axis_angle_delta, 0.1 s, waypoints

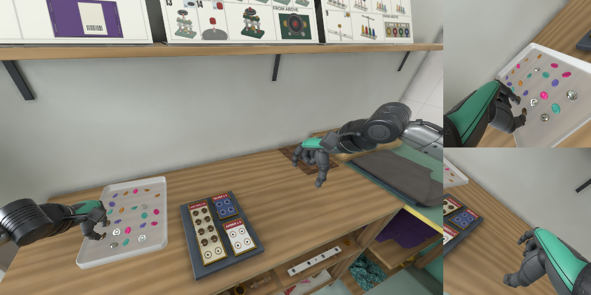R 491 -288 201, 0 -1 -100, 97 26 0, 49, tips 15 3 125, 15 91 125, 6 43 74, -10 40 66, -22 39 60. L 474 304 44, 0 0 -100, -100 -4 0, 13, tips 15 -27 124, 15 -67 126, 6 -43 74, -10 -41 66, -22 -39 60. Base. Head -6 26. Camera 145 -10 522, 83 -9 -54, -10 -99 1

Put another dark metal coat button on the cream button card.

right position: -0.1 0.1 0.0; rotation: -0.18 0.21 0.96 0.2; gripper: 5.0; thumb: 0.0 0.0 0.0; index: 0.0 0.0 0.0; middle: 0.0 0.0 -0.1; ring: 0.0 0.0 -0.1; little: 0.0 0.1 -0.1
left position: 0.0 0.0 -2.2; rotation: -0.44 0.05 -0.89 1.1; gripper: 1.3; thumb: 0.0 -0.1 0.0; index: 0.0 0.0 0.0; middle: 0.0 0.0 -0.1; ring: 0.0 0.0 -0.1; little: 0.0 0.0 0.0
base: 0.0 0.0 0.0
head: -0.2 0.2
